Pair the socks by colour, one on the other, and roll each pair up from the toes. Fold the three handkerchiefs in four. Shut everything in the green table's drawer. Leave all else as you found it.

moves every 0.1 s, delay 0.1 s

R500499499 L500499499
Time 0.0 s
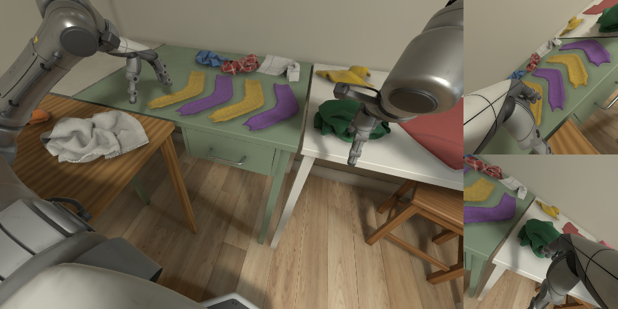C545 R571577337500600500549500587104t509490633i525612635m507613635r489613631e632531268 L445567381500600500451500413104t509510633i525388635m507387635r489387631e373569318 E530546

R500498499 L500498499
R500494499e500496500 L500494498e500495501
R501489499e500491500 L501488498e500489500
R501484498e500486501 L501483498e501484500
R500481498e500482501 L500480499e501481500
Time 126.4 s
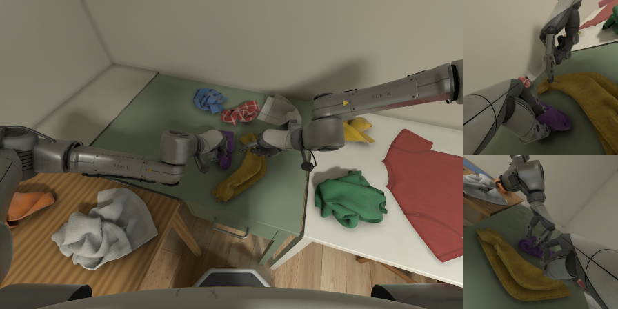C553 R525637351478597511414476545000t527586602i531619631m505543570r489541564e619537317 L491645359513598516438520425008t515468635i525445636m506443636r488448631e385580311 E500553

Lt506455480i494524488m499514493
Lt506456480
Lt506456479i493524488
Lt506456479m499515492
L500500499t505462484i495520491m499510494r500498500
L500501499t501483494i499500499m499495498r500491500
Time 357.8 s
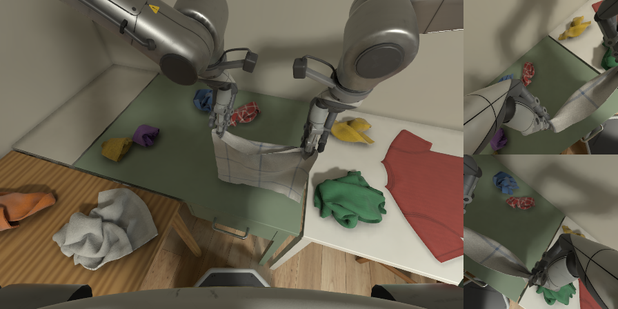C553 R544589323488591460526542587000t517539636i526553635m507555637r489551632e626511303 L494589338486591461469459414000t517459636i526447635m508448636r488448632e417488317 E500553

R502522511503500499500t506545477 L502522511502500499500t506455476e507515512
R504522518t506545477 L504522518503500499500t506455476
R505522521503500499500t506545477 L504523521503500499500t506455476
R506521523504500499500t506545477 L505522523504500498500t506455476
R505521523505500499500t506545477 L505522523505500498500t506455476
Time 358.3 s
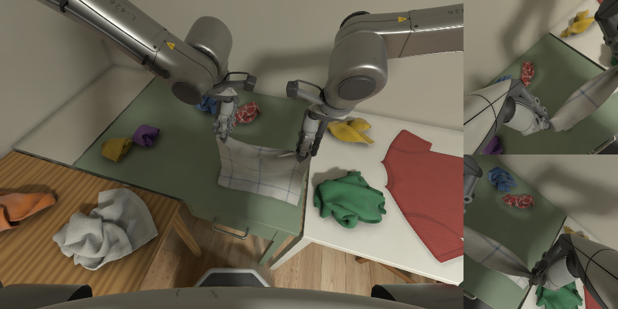C553 R546601332489593464526538589000t517539636i526553635m507555637r489551632e625518307 L496602347487593465469462413000t517459636i526447635m508448636r488448632e421498324 E500553

R505520523505500498500t506545477 L505520523505500498500t506455477
R506520523505500498500t506545477 L506519523505500498500t506455477
R506518523505500499500t506545477 L506518523505500498500t506455476
R506516521505500499500t506545477 L505517521505500498500t506455476e507519509
R505514519505500499500t506545477e495506506 L504515519505499498500t506455477
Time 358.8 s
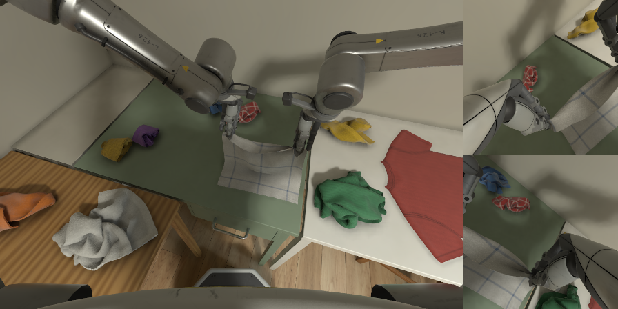C553 R550612345492595471527530592000t517539636i526553635m507555637r489551632e624524310 L500613360490595472467470410000t517459636i526447635m508448636r488448632e424508330 E500553

R504513517505500499500t506545477 L504512518504499498500t506455477
R503511516504500499500t506545477 L504512517504500498500t506455477
R504511515504500498500t506545477 L504511516504500498500t506455476
R504510515504500499500t506545477 L503510514504500499500t506455476
R503509514504500499500t506545477 L503509513504500499500t506455476
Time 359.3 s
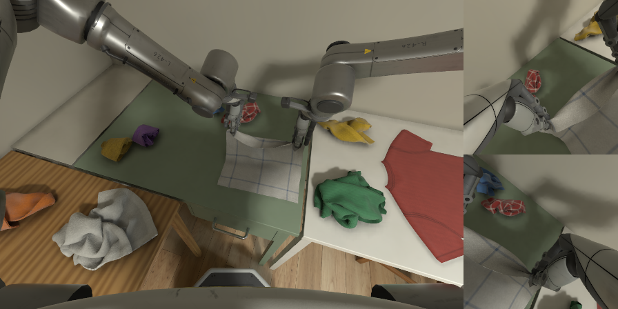C553 R553619355494597478527523594000t517539636i526553635m507555637r489551632e622527312 L502620370493597478467477408000t517460636i526447635m508448636r488448632e426516333 E500553

R503507512504500499500t506545477 L503508512504500498500t506455476
R503506510503501499500t506545477 L503506510504500498500t506455476
R501502505502500499500t506545477 L501502506t506455476
Rt506545477 Lt506455476
R499498499501500500500t506545477 Lt506455476
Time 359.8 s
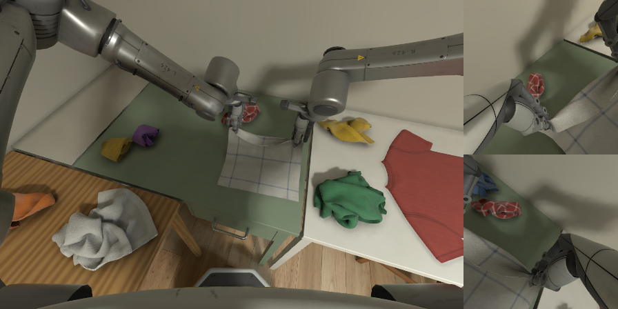C553 R554623360495598482528518594000t517539636i526553635m507555637r489551632e621529313 L504623376494598483467482407000t517460636i526447635m508448636r488448632e426521334 E500553

Rt506545477 L499499498t506455476
Rt506545477 Lt506455476
R499500498t506545477 L499500497t506455476
R499500493501500500500t506545477 L498500492501499500500t506455476
R498500487502499499500t506545477 L498500486t506455476
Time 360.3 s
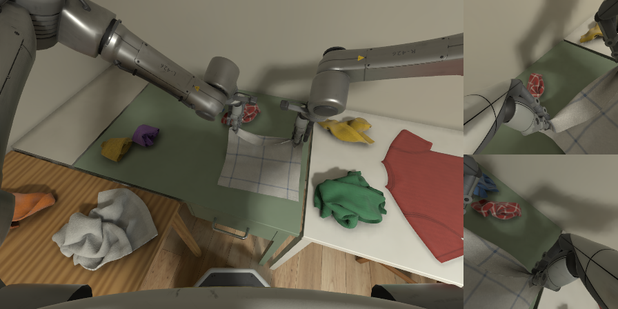C553 R554623360495598483528518594000t517539636i526553635m507555637r489551632e622529313 L504623375495599484467483407000t517460636i526447635m508448636r488448632e426521334 E500553

R497501484t506545477 L497501483502499499500t506455476e495502500
R497502484501499499500t506545477 L496503482t506455476
R497504484501499500500t506545477 L496504481501499499500t506455476
R497505483502498500500t506545477 L496505480501498500500t506455476
R497506481502498499500t506545477 L496506479502498500500t506455476
